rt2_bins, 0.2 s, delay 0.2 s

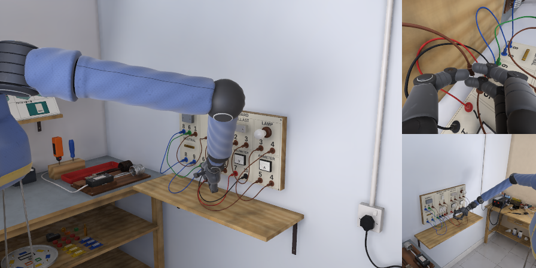R 882 -519 921, 72 34 -61, 46 43 78, 0, tips 0 -11 159, 15 15 162, -15 2 158. Base. Camera -832 -1059 1577, 92 31 -24, 32 -95 -1

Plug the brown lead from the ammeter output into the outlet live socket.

0 123 140 129 114 124 152 255 128 131 126 128 126 126 128 126 127 128 128 128
